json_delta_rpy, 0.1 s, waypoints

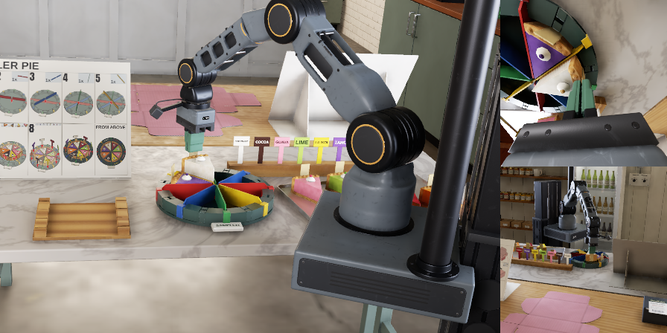R 529 -279 108, -1 0 -100, 76 -65 0, 1. Base. Camera 0 1353 721, 21 -91 -36, -96 -26 8

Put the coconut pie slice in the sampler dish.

{"arm": {"position": {"x": 0.0, "y": 0.8, "z": -17.1}, "rotation": {"roll": 0.1, "pitch": -0.1, "yaw": -0.6}, "grip": 0.00}}
